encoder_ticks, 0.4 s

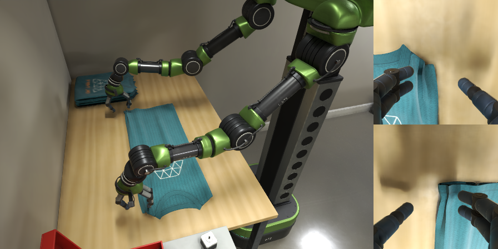R joints 9 46 50 11 -66 161, 755 -316 879, -14 -1 -99, -98 -14 14, 63, tips 0 -41 145, 12 39 147, -12 39 147. L joints 8 45 53 10 -67 163, 751 304 879, -14 0 -99, 98 -13 -14, 63, tips 0 41 146, 12 -39 147, -12 -39 146. Torso joints 602. Base. Camera 742 881 1716, -22 -74 -64, -96 28 1
2154,2574,2619,2169,1299,3882,63,0,-41,145,12,39,147,-12,39,147,2144,2559,2647,2163,1287,3903,63,0,41,146,12,-39,147,-12,-39,146,602,0,0,2048

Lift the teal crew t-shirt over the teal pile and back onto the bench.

2158,2536,2755,2175,1238,3892,63,0,-41,145,12,39,146,-12,39,147,2147,2528,2769,2168,1233,3912,63,0,41,145,12,-40,146,-12,-40,146,602,0,0,2048
